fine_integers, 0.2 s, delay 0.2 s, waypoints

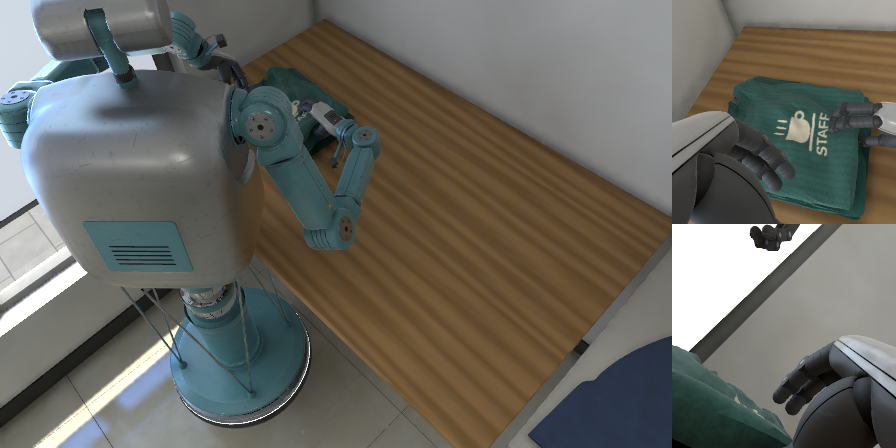R 405 -268 879, 54 54 -65, 45 46 76, 45, tips 15 17 125, 21 76 126, 4 77 125. L 320 -123 1042, -34 -38 -86, -94 7 34, 44, tips 15 -17 124, 22 -76 125, 4 -76 125. Base. Camera -694 -447 1888, 59 7 -80, 4 -100 -6
40548,-26771,87893,9844,23978,11043,4451,1455,1687,12453,2106,7619,12550,412,7657,12543,32037,-12319,104172,18407,-18477,364,4427,1497,-1691,12431,2150,-7607,12527,409,-7629,12513,0,0,0

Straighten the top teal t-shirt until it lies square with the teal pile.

40537,-26697,88212,9794,23800,11347,4318,1520,1747,12457,2119,7578,12567,412,7557,12543,32041,-12322,104170,18320,-18607,401,4410,1574,-1707,12432,2154,-7594,12526,414,-7555,12520,-20,-19,-1
